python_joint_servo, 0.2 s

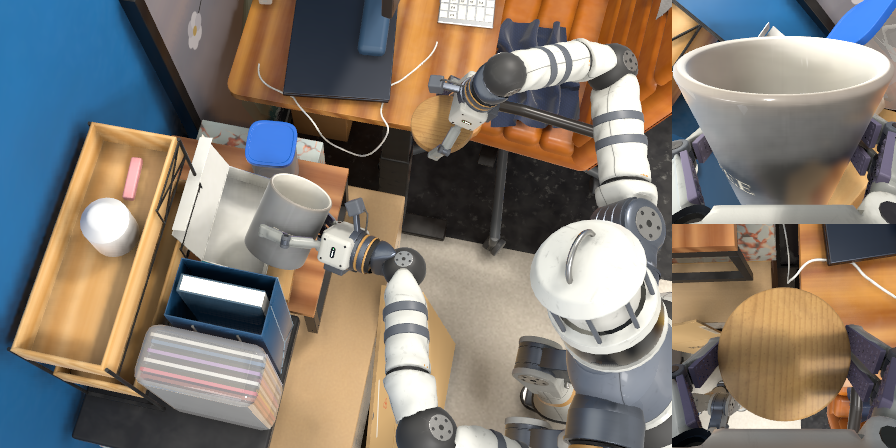R joints 154 80 96 116 96 102 39, 413 -371 829, 37 -1 -93, -4 -100 0, 113. L joints 148 2 75 85 29 64 50, 644 -104 894, 96 -23 -16, -27 -62 -73, 110. Torso joints 239. Camera 397 367 2205, 11 -35 -93, -98 -22 -3
right.servo_j([2.688, 1.399, 1.678, 2.028, 1.681, 1.776, 0.673])
right.gripper.move(0.113)
left.servo_j([2.584, 0.032, 1.302, 1.492, 0.512, 1.110, 0.879])
left.gripper.move(0.110)
torso.move(0.239)

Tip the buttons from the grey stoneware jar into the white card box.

right.servo_j([2.689, 1.400, 1.679, 2.029, 1.683, 1.776, 0.673])
right.gripper.move(0.090)
left.servo_j([2.590, 0.009, 1.229, 1.356, 0.490, 1.044, 0.764])
left.gripper.move(0.090)
